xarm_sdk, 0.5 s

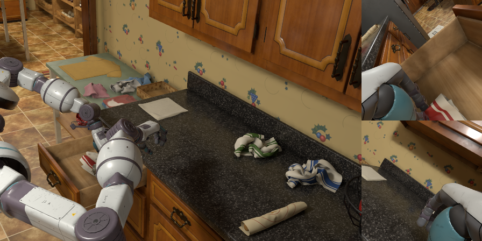R 691 -245 1063, 42 11 -90, 87 22 43, 34, tips 21 30 153, 30 85 155, 6 85 155. L 660 114 794, 13 0 -99, -1 100 -1, 0, tips 22 -47 154, 31 -66 155, 5 -61 153. Base. Camera -137 -1414 1957, 56 68 -47, 79 -61 6
right.set_servo_cartesian([691.0, -245.2, 1063.2, 154.5, -0.1, 104.5])
right.set_gripper_position(245)
right.move_thumb(21.3, 30.4, 153.0)
right.move_index(30.0, 85.0, 154.7)
right.move_middle(5.5, 85.1, 154.7)
left.set_servo_cartesian([660.5, 113.5, 793.7, -179.7, 7.7, -179.3])
left.set_gripper_position(0)
left.move_thumb(21.7, -47.3, 153.6)
left.move_index(31.0, -66.0, 154.9)
left.move_middle(4.7, -60.6, 153.0)
base.move(0.0, 0.0, 0.0)

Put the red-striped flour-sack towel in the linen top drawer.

right.set_servo_cartesian([691.2, -245.5, 1062.8, 154.5, -0.1, 104.5])
right.set_gripper_position(246)
right.move_thumb(21.1, 30.2, 153.0)
right.move_middle(5.5, 85.0, 154.7)
left.set_servo_cartesian([660.9, 93.9, 767.6, -180.2, 8.2, -179.4])
left.move_thumb(25.9, -80.9, 138.2)
left.move_index(28.6, -44.5, 145.0)
left.move_middle(6.4, -52.3, 148.4)
base.move(-0.1, 0.0, 0.0)
